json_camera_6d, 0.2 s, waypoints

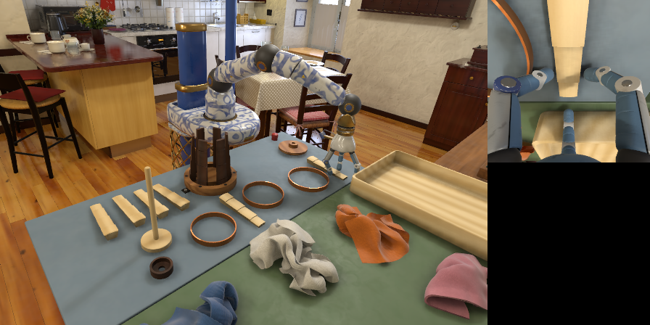R 354 31 1157, -1 89 45, 98 -8 18, 69, tips 0 -32 147, 28 16 146, -55 32 147. Base. Camera 598, 4 -87 -49
{"arm": {"position": [0.354, 0.031, 1.157], "rotation": [-0.195, -0.440, 0.876, 0.981, -0.079, 0.179], "gripper": 0.069, "thumb": [0.000, -0.032, 0.147], "index": [0.028, 0.016, 0.146], "middle": [-0.055, 0.032, 0.147]}, "base": [0.000, 0.000, 0.000]}

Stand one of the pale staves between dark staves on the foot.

{"arm": {"position": [0.354, 0.036, 1.159], "rotation": [-0.183, -0.438, 0.880, 0.983, -0.080, 0.165], "gripper": 0.066, "thumb": [0.000, -0.032, 0.147], "index": [0.029, 0.016, 0.146], "middle": [-0.050, 0.029, 0.146]}, "base": [0.000, 0.000, 0.000]}
